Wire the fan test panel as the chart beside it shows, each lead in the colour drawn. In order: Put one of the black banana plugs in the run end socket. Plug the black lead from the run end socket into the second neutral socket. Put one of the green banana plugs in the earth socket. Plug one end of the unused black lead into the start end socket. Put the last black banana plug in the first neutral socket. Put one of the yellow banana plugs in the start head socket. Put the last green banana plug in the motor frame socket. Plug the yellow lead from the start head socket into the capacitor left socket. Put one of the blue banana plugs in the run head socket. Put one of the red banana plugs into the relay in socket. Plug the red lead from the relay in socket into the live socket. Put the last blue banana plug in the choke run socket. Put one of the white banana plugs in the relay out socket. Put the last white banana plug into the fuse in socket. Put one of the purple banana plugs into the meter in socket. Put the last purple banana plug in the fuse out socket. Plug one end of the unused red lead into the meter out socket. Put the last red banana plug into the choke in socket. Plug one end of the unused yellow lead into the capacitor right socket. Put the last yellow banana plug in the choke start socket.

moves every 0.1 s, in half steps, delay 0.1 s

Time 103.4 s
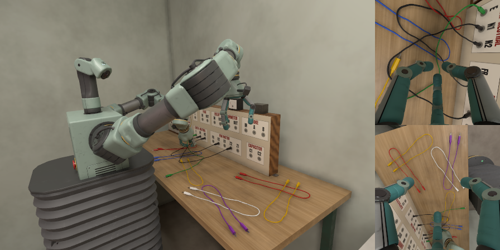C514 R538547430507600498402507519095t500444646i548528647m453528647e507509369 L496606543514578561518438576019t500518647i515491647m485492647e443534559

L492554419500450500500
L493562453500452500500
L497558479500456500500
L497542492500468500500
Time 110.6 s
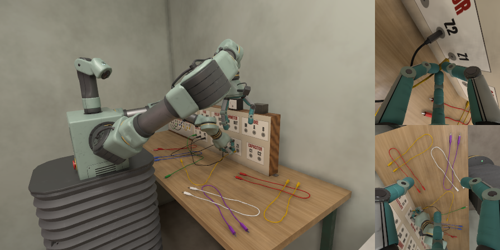C514 R538547430507600499402507519095t500444646i548528647m453528647e507509369 L553610515553577535565437542006t500517647i509500642m493499642e463548532

L513492510
L516492514
L517492517
L517492517
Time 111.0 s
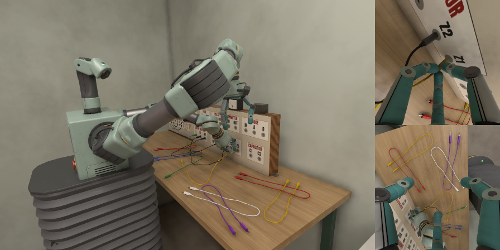C514 R538547430507600499402507519095t500444646i548528647m453528647e507509369 L555610516553578534565437542006t500516647i509499643m493498642e464549531

L517490519i488505493
L517492519m511507492
Li488508492m511509492
hold
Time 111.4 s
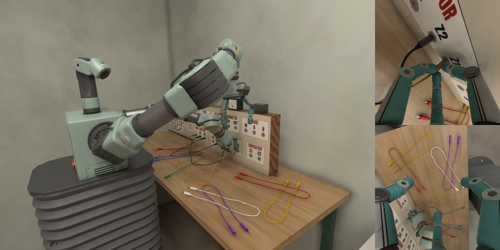C514 R538547430507600499402507519095t500444646i548528647m453528647e507509369 L557609517553578534566437542008t500516646i509496643m493494643e464549530

hold
hold
L497498505
L490500498
L488500497
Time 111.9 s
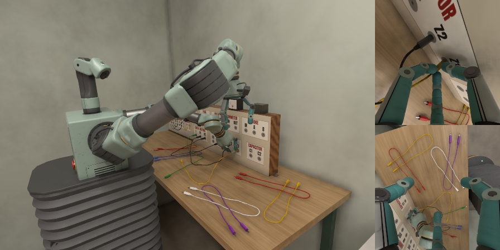C514 R538547430507600499402507519095t500444646i548528647m453528647e507509370 L557609517553578534566437542007t500516646i509496643m493495642e465549530

hold
R494496499
hold
hold
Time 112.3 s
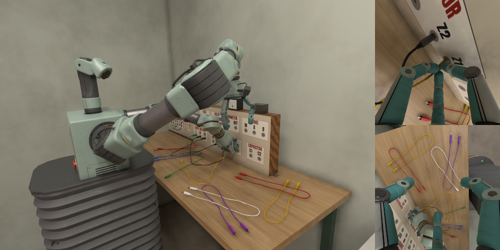C514 R538547430507600498402507519095t500444646i548528647m453528647e507509369 L556610517553577534565437542006t500517647i509500642m493499642e464549531

hold
Lt500501500i508491505m491491505
L496494500i509490506m489489506
L494494499i510488506m488488507
L492494498i504495502m495496502
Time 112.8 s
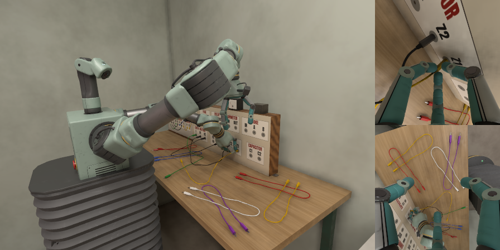C514 R538547430507600499402507519095t500444646i548528647m453528647e507509369 L556609517553577535565436542014t500518647i513494646m488493645e464549531

L486490496500510500500t500499500i499500500m500501500
L483484494500522500500i497502499m503503499
L476476491500534500500m502502499
L470472488498542499500
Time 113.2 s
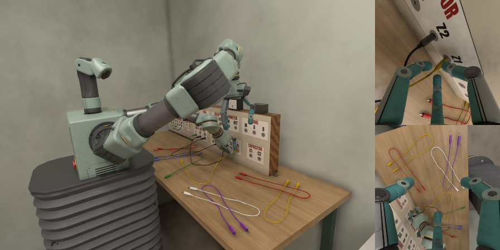C514 R538547430507600499402507519095t500444646i548528647m453528647e507509369 L555608516555577532567437539021t500517647i516490648m484490647e463547533

L463468485498546499500
L457470484498548499500
L450474483500548500500
L445480485500548500500
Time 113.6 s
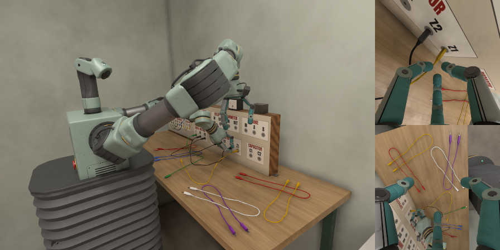C514 R538547430507600499402507519095t500444646i548528647m453528647e507509369 L550604514561577517574436522019t500517647i515491647m485491647e457545544

L442486488500548500500
L441492490500550500500
L441496490498550499500
L441498490498550499500
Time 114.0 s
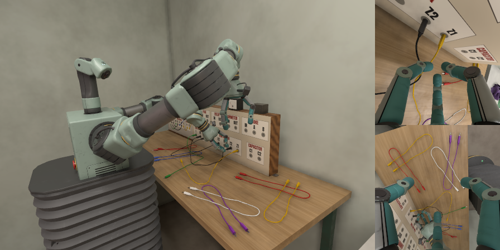C514 R538547430507600499402507519095t500444646i548528647m453528647e507509369 L541602511564577501577436500019t500517647i515491647m485491647e449544555

L440498492498548499500
L440498492500548500500
L442500492500548500500
L443502491500548500500
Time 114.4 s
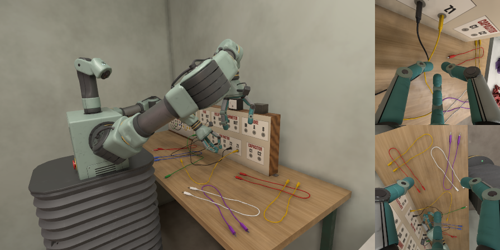C514 R538547430507600499402507519095t500444646i548528647m453528647e507509369 L532602509561577483574436479019t500517647i515491647m485491647e441545563

L443502491499550502500
L443502491500550500500
L442502492500550500500
L443502491500548500500
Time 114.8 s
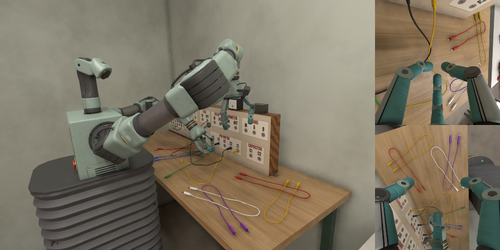C514 R538547430507600499402507519095t500444646i548528647m453528647e507509369 L523603507554577467566437459019t500517647i515491647m485491647e435547569

L442502492500548500500
L443502491500550500500
L443502491500550500500
L443500491498550499500
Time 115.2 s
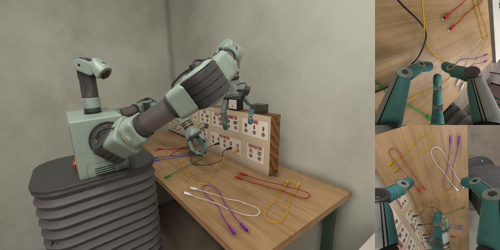C514 R538547430507600499402507519095t500444646i548528647m453528647e507509369 L513603505543577454552437443019t500517647i515491647m485491647e430549573

L443500491498550499500
L445500490500550500500
L445502490500550500500
L445502490500548500500
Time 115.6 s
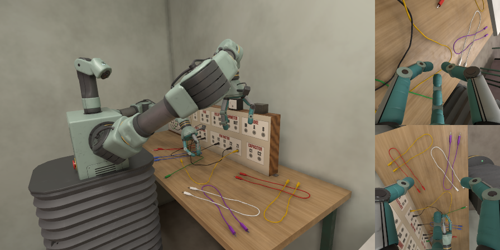C514 R538547430507600499402507519095t500444646i548528647m453528647e507509369 L504604503528577443534436431019t500517647i515491647m485491647e427551574

L443502491500548500500
L443502489500550500500
L443502489500550500500
L443504489500550500500
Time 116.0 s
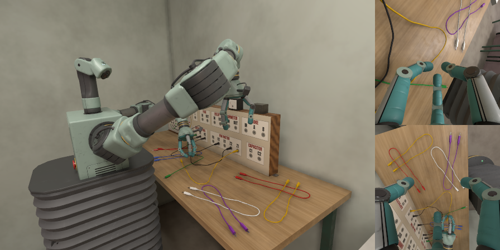C514 R538547430507600499402507519095t500444646i548528647m453528647e507509369 L495605502512577438514437424019t500517647i515491647m485491647e427553575

L445506490500548500500
L445506490500548500500
L445508490500550500500
L446510488500550500500
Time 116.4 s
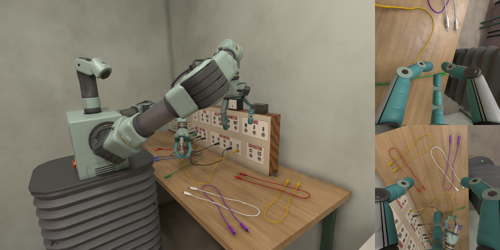C514 R538547430507600499402507519095t500444646i548528647m453528647e507509369 L485606500494577437493437423019t500517647i515491647m485491647e429553574

L448516489500550500500
L450522488500548500500e526496481
L460532492500548500500
L470538493500548500500
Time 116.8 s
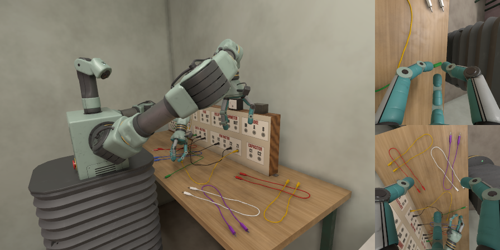C514 R538547430507600499402507519095t500444646i548528647m453528647e507509369 L476609498477577441472437428019t500517647i515491647m485491647e432553572

L485542495500548500500
L493540497500548500500
L497532496500544500500
L498524499500538500500
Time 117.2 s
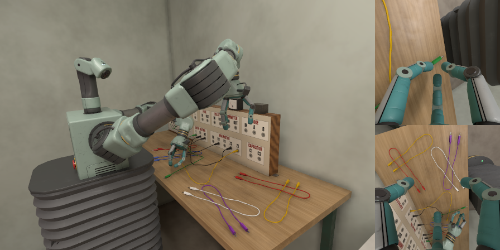C514 R538547430507600498402507519095t500444646i548528647m453528647e507509369 L473615497462577449453437438019t500517647i515491647m485491647e439554566

L498514499501526498500
hold
hold
hold
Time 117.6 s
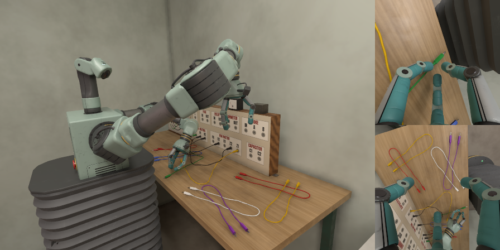C514 R538547430507600499402507519095t500444646i548528647m453528647e507509369 L473619497454577457443437447019t500517647i515491647m485491647e444554562

hold
hold
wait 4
L482510487500492500500
L470522475500486500500
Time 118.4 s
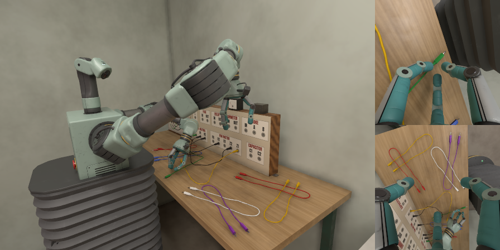C514 R538547430507600499402507519095t500444646i548528647m453528647e507509369 L473619497454578457443437447019t500517647i515491647m485491647e444554561

L469532477
L480534486
L492534494500498500500
L496532498
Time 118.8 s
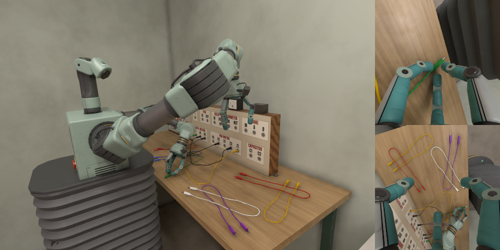C514 R538547430507600499402507519095t500444646i548528647m453528647e507509369 L469624494457578454446437444019t500517647i515491647m485491647e442558563

L498522499
hold
Li502496501
Li502494502m500495502
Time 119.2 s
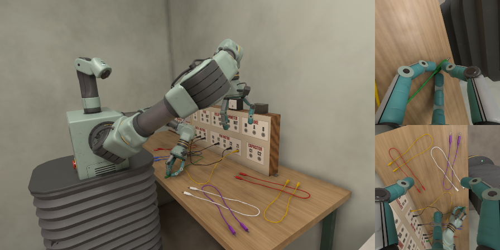C514 R538547430507600499402507519095t500444646i548528647m453528647e507509369 L469627494457578454446437444015t500517647i513496645m485496645e442560563

Li502493503m499494503
Li503492503m499492503
Li482507490m519506490
Li481507488m519507488
Li485506490m515506490
Li489501494m511501494
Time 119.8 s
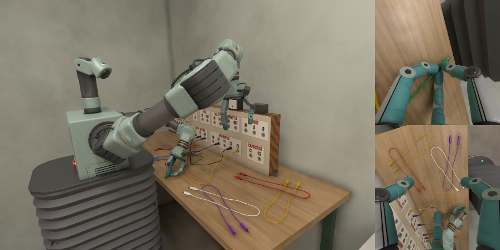C514 R538547430507600499402507519095t500444646i548528647m453528647e507509369 L469628494456578454446437444006t500517647i508499642m492499642e442561563

L496500500500500500500
Lm510500495
L496500500
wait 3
L496494500
L496488500500498500500
L496480500500490500500
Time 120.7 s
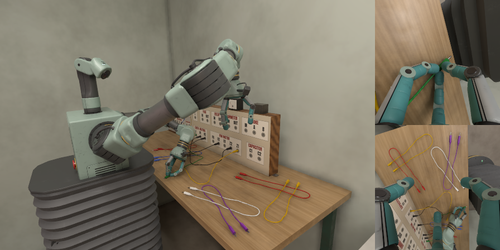C514 R538547430507600499402507519095t500444646i548528647m453528647e507509369 L469628494456577454447437444007t500518647i508499642m492500642e442561563

L496470500500478500500
L496460503500466500500
L495450502500458500500
L496444503501452498500
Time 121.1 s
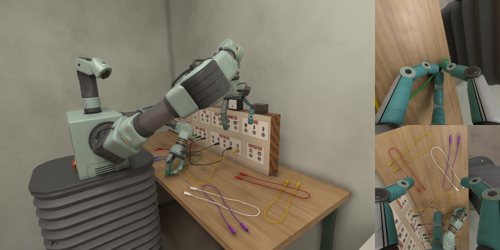C514 R538547430507600499402507519095t500444646i548528647m453528647e507509369 L469624494461577450452437439006t500517647i508499642m492499642e439560566

L496438505501450498500
L504442515500450500500
L510448525500450500500
L519460535500450500500
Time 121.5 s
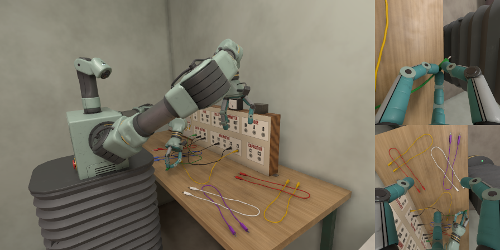C514 R538547430507600499402507519095t500444646i548528647m453528647e507509369 L469615494476578442470438428006t500517647i508499642m492499642e430557573

L523468544500452500500
L528476549500452500500
L529480551500452500500e456488523
L531484552500450500500
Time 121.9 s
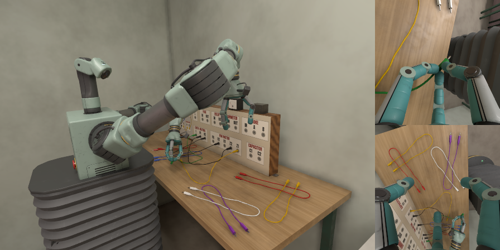C514 R538547430507600499402507519095t500444646i548528647m453528647e507509369 L474609501493578438492438422006t500517647i508499642m492499642e421555578

L531486552500450500500
L531488552500450500500
L532488550503450499500
L532490550503450499500
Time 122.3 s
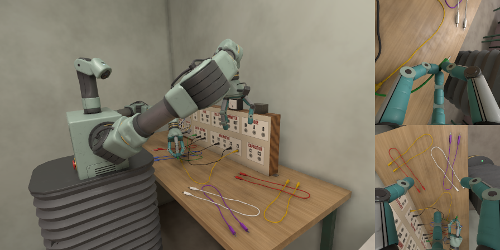C514 R538547430507600499402507519095t500444646i548528647m453528647e507509369 L480607509510578438514438423006t500517647i508499642m492499642e413554581

L532490550503450499500
L532490550500452500500
L531490552500452500500
L532490550500450500500
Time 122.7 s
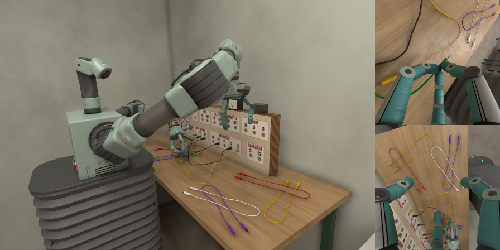C514 R538547430507600498402507519095t500444646i548528647m453528647e507509369 L486606518527579445535438429006t500517647i508499642m492499642e408553583

L532490550500450500500
L531490548502450501500
L531490548502450501500
L533490548503450499500
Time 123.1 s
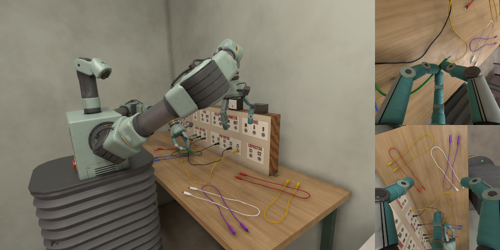C514 R538547430507600498402507519095t500444646i548528647m453528647e507509369 L492605526541579454554439442006t500517647i508499642m492499642e405551584

L533490548501450498500
L533492548500450500500
L533492548500450500500e511484496
L533492548500450500500e519486493
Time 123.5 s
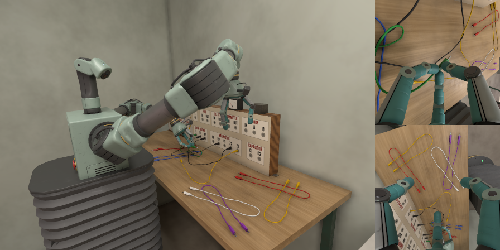C514 R538547430507600498402507519095t500444646i548528647m453528647e507509369 L498604535552579468568439459006t500517647i508499642m492499642e404550585

L534490549500450500500
L534492549500450500500
L535494547502450501500
L535496547502450501500
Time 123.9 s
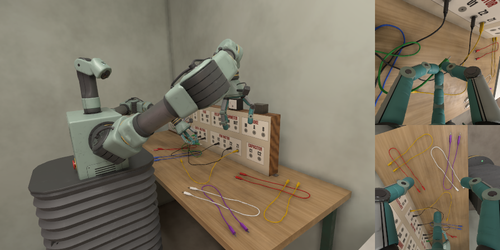C514 R538547430507600498402507519095t500444646i548528647m453528647e507509369 L504603544558579484577439480006t500517647i508499642m492499642e407548584

L536498546502450501500
L539502545500450500500
L540506543500450500500
L539514538501450498500
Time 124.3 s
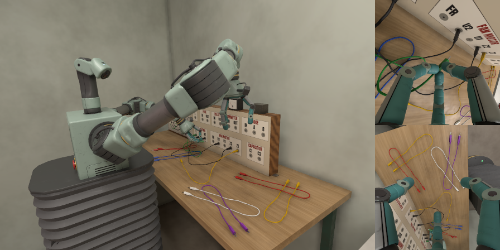C514 R538547430507600498402507519095t500444646i548528647m453528647e507509369 L511603552560580501580440502006t500517647i508499642m492499642e412547582

L539522534501450498500
L535526525502450501500
L529524518502452501500
L524520511500456500500
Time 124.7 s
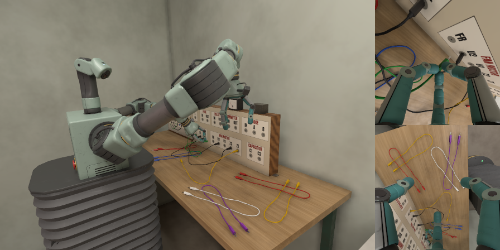C514 R538547430507600498402507519095t500444646i548528647m453528647e507509369 L517606558557580518576440524006t500517647i508499642m492499642e420549578

L516514508500462500500
L509508504500474500500
hold
hold
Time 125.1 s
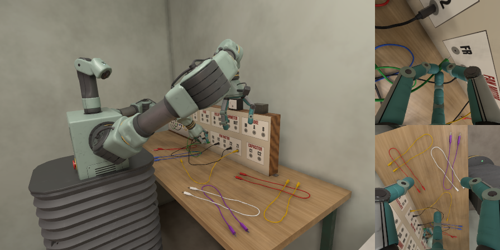C514 R538547430507600498402507519095t500444646i548528647m453528647e507509369 L521609560552580530569440540006t500517647i508499642m492499642e428550574

hold
hold
L503500504504500491500
L510502507509500486500
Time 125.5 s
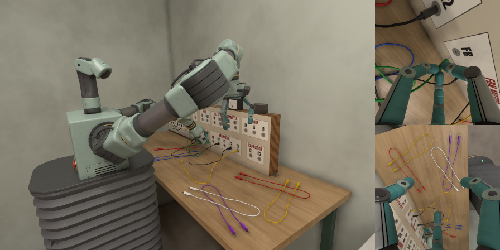C514 R538547430507600499402507519095t500444646i548528647m453528647e507509369 L521610560551580531568440542006t500517647i508499642m492499642e429550573

L513504510509500486500
L513500510
L511498510
L511496510
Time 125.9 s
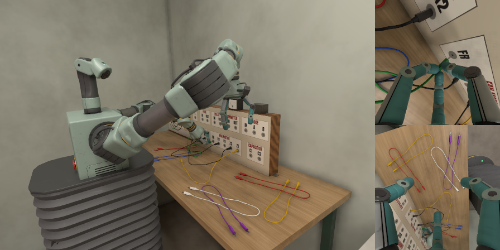C514 R538547430507600499402507519095t500444646i548528647m453528647e507509369 L524610562556575535564434539006t500517647i508499642m492499642e429552574

L511496510e510498493
L513494510
L515494511
L516492512
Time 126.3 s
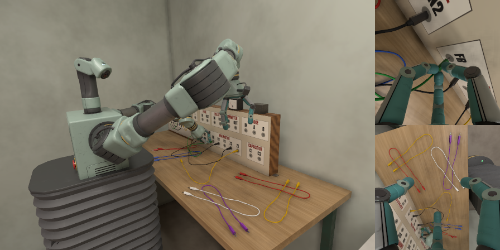C514 R538547430507600498402507519095t500444646i548528647m453528647e507509369 L526610563556575534564434539006t500517647i508498642m492498642e430552573

L516494512
L517492515m510503494
L517492515i489505493m510505494
L517492515
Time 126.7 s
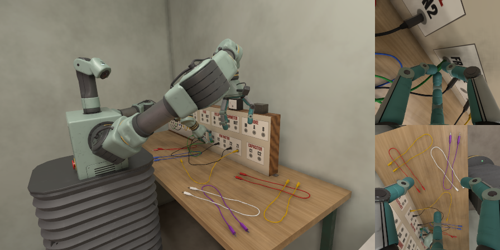C514 R538547430507600499402507519095t500444646i548528647m453528647e507509369 L528609565556575534564434539008t500517647i508495642m492495642e431551572

hold
Lm510507493
hold
hold
L498498504
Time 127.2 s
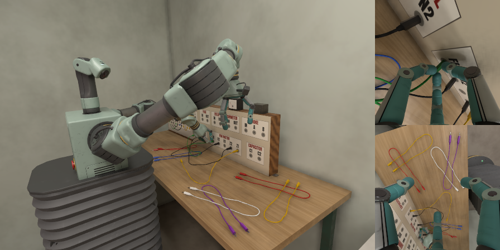C514 R538547430507600499402507519095t500444646i548528647m453528647e507509369 L528609565555576534565435539009t500517647i508494642m491494642e432551571

L490500498
L488500497
L491498496
hold
